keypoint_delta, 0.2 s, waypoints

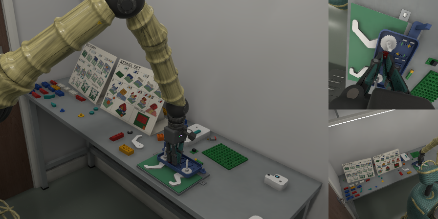R 64 729 1079, 0 100 0, 72 0 70, 11. Base. Camera 781, 1 43 90, 100 -3 0

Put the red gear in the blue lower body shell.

R501501500488499489510499511 B500500500
